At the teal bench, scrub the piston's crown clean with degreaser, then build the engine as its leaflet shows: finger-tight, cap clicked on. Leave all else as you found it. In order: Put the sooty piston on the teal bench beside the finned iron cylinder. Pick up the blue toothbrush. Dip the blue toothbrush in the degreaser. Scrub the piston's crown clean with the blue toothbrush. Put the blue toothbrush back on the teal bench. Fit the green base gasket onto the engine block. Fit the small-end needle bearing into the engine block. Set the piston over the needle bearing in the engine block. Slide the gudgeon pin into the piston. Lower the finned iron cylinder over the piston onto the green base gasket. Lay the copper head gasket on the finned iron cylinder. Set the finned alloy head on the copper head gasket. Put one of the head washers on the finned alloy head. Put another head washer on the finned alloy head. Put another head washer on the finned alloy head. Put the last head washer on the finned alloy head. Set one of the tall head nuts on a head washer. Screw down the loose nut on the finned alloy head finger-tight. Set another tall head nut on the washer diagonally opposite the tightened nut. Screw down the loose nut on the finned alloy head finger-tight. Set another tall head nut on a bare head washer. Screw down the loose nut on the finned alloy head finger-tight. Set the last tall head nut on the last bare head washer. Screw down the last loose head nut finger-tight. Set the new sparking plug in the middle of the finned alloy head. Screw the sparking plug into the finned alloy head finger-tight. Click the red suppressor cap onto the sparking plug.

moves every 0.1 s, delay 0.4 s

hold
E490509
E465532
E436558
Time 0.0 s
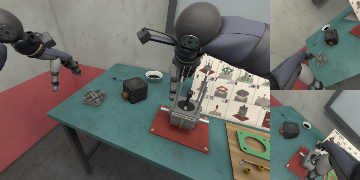C535 R531556340500600500534500594096t515488623i521606624m504606625r487607622l472604602e593530284 L436558355500600500466500406096t515512623i521394624m504394625r487393622l472396602e380565300 E520535

E417576
E419573
E443551
hold
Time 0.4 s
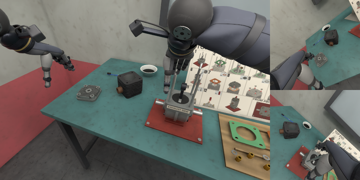C539 R522554343500600500526500596096t515488623i521606624m504606625r487607622l472604602e589529292 L427557351500600500474500404096t515512623i521394624m504394625r487393622l472396602e375563292 E515539

hold
hold
hold
hold
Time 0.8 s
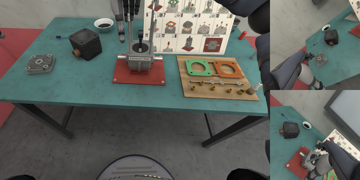C555 R487549349500600500496500600096t515488623i521606624m504606625r487607622l472604602e566524321 L394552327500600500504500400096t515512623i521394624m504394625r487393622l472396602e362559255 E498555

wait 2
R500498500 L500498500
R500494500e500494500 L500494500e500494500
R500489500e500489500 L500489500e500488499
R500485499e500485500 L501484500e500484499
R501482499e500482500 L501481499e500482501
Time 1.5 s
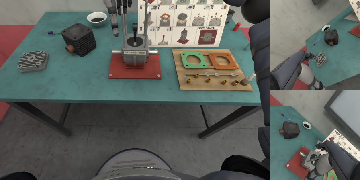C556 R484549349500600500493500600096t515488623i521606624m504606625r487607622l472604602e564524323 L392552325500600500507500400096t515512623i521394624m504394625r487393622l472396602e362558252 E496556

R500477500e500478500 L500477500e501480503
R500473500e499476499 L500474500e501478504
R500476500e500478499 L500476500e501479503
R500480500e500480500 L500480500e500481501
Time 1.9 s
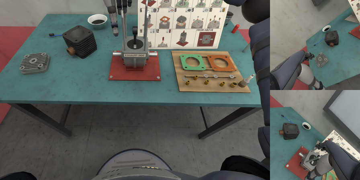C556 R484549349500600500493500600096t515488623i521606624m504606625r487607622l472604602e564524323 L392551325500600500507500400096t515512623i521394624m504394625r487393622l472396602e362558252 E496556

R500480500e500480500 L500480500e500480500
R500481500e500481500 L501481500e500480499
R501482500e501482500 L500482499e500481499
R501482500e501482500 L500482500e500482499
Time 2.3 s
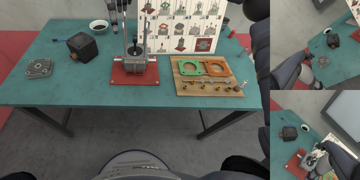C556 R484547349500600500493500600096t515488623i521606624m504606625r487607622l472604602e564523322 L392549325500600500507500400096t515512623i521394624m504394625r487393622l472396602e362558254 E496556

R500480500e500480500 L500480500e500480501
R500480500e500480500 L501479500e500480501
R500480500e500480500 L500480500e500480500
R500481499e500481500 L500481500e500480499
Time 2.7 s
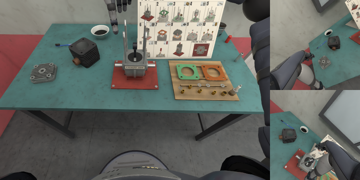C556 R484547349500600500493500600096t515488623i521606624m504606625r487607622l472604602e564523322 L392550325500600500507500400096t515512623i521394624m504394625r487393622l472396602e362558254 E496556

R500481500e500481500 L500481500e500481499
R500481500e500481500 L500481500e500481500
R500481500e500481500 L500481500e500481500
R500481500e500481500 L500481500e500481500
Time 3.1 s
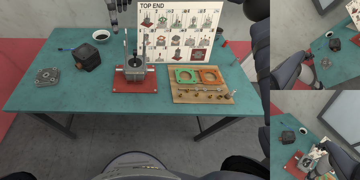C556 R484547349500600500493500600096t515488623i521606624m504606625r487607622l472604602e564523322 L392550325500600500507500400096t515512623i521394624m504394625r487393622l472396602e362558254 E496556

R500481500e500481500 L501481499e500481499
R500480500e500481500 L501480499e500481500
R501481499e500481500 L500480500e500481500
R501481499e500481500 L500481500e500481500
